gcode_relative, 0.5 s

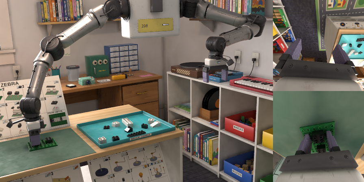R 273 -697 812, 0 0 -100, -99 -12 0, 46. L 393 192 1040, 0 0 -100, 0 -100 0, 94. Base. Camera 1779 -664 1379, -93 29 -24, 31 95 -4

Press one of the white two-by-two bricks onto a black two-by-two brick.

T1 G91 G1 X21.2 Y73.6 Z32.0
